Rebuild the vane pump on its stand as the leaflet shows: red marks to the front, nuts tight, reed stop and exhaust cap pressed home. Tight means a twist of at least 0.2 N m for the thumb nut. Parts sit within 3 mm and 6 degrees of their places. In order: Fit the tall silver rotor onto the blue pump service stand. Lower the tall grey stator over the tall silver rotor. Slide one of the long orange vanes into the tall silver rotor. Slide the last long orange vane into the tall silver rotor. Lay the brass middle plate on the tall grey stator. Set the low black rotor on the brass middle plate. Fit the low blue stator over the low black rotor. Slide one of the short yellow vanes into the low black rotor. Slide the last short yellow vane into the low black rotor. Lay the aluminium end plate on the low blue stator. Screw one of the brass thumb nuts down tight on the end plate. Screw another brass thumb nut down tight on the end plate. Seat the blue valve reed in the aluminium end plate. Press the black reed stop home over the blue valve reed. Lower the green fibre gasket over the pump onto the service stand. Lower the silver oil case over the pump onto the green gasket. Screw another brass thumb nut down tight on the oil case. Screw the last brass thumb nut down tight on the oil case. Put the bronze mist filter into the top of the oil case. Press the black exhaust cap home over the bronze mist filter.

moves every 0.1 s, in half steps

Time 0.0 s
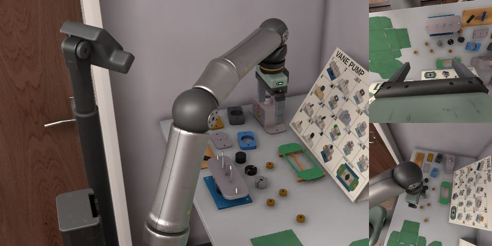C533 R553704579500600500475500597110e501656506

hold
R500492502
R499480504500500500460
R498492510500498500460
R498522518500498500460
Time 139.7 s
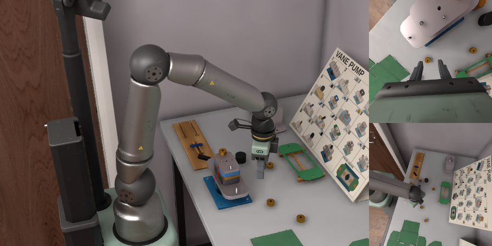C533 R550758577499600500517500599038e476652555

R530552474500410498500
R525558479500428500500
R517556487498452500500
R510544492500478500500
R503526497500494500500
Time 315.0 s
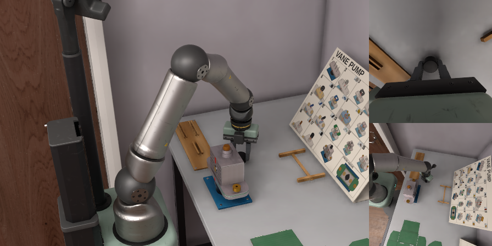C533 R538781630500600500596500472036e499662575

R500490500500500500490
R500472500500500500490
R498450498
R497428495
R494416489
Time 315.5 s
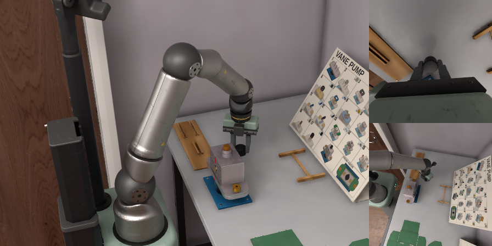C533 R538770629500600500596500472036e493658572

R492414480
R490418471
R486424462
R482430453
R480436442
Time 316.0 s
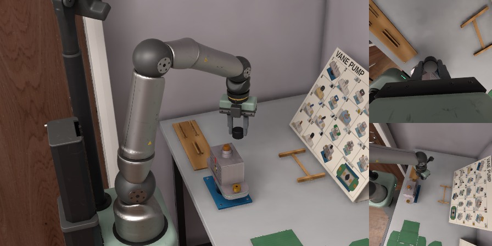C533 R535748620500600501596500472036e473652565

R476442433
R473444425
R470450420
R470458420
R475472429
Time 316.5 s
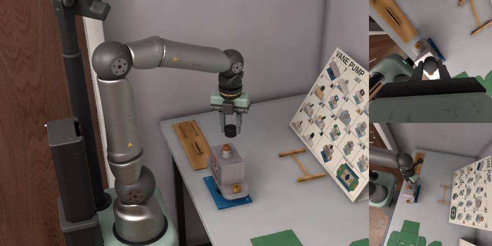C533 R527733600500600501596500472036e449650560

R479490444
R488508463
R494520480
R499520494
hold
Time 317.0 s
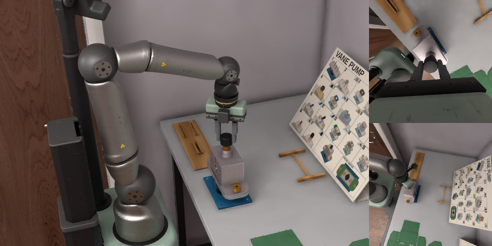C533 R524735591500600500596500472036e443651560

R500502500
hold
hold
R500514500
R502526500
R502524502
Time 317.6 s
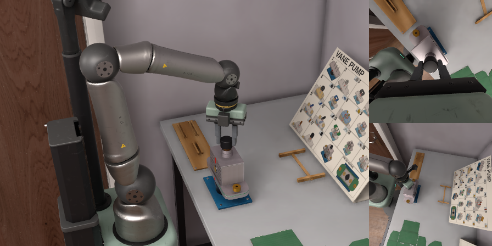C533 R524738591500600500596500472036e444651560

R500518500
R498516500
R500516500
R500512500
hold
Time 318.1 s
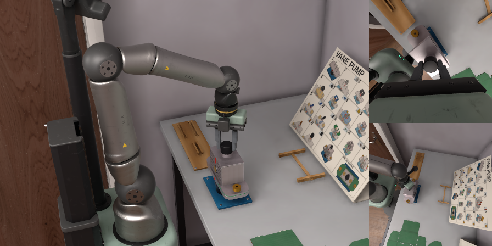C533 R524742591500600500596500472036e446651560

hold
R500508500
R500512500
R500516500
R500518500
R500520500
R500518500
R500514500
R500508500
R500504500
R500498500
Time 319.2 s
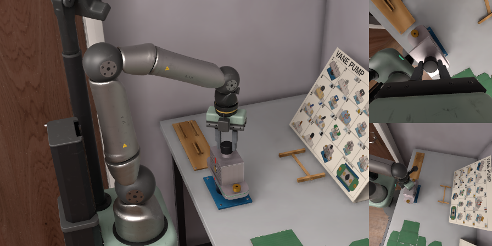C533 R524742591500600500596500472036e446651560

hold
hold
R500498500500500500516
hold
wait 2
R500496500
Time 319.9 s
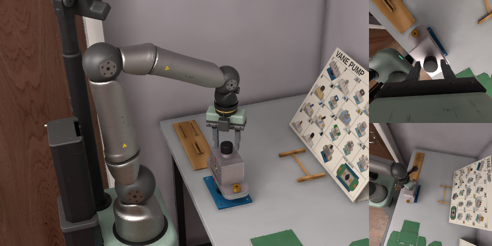C533 R524742591500600500596500472052e445651560

R498482500
R498462500
R500438500
R502424500
R500424500
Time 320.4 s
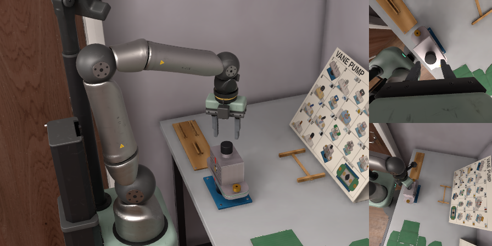C533 R524729591500600500596500472052e441651560

R500434500
R500452500
R500468500
R500484500
R500494500
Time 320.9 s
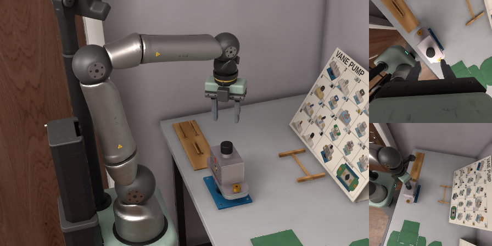C533 R524717591500600500596500472052e439652559

hold
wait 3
R500502500
hold
hold
hold
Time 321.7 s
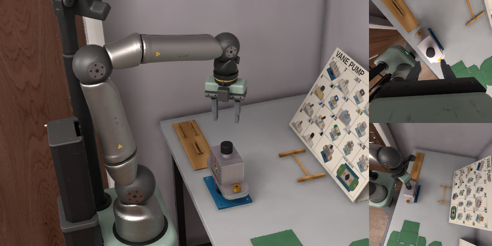C533 R524717591500600500596500472052e439652559

hold
hold
hold
hold
hold
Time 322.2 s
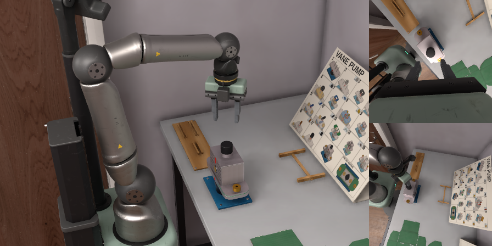C533 R524717591500600500596500472052e439652559

done
